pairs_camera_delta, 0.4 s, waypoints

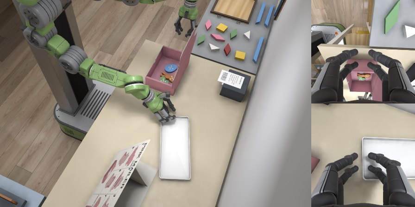R 67 49 1326, 62 50 61, -3 79 -62, 23, tips 19 -20 147, 18 20 147, -18 20 147, -18 -20 146. L 150 -376 1502, -11 68 73, 93 33 -18, 24, tips 18 20 146, 18 -20 147, -18 -20 147, -18 19 147. Base. Camera 1179, 2 -53 -85

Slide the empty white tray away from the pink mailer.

R: position x=+0 y=+2 z=+4 rotation rx=+0.0 ry=+0.0 rz=+0.0 grip=-6 thumb thumb_x=+0 thumb_y=+5 thumb_z=+0 index index_x=+0 index_y=-5 index_z=+0 middle middle_x=+0 middle_y=-5 middle_z=+0 ring ring_x=+0 ring_y=+5 ring_z=+0 | L: grip=+1 thumb thumb_x=+0 thumb_y=+0 thumb_z=+0 index index_x=+0 index_y=+0 index_z=+0 middle middle_x=+0 middle_y=-1 middle_z=+0 ring ring_x=+0 ring_y=+0 ring_z=+0 | base forward=+0 left=+0 turn_left=+0.0
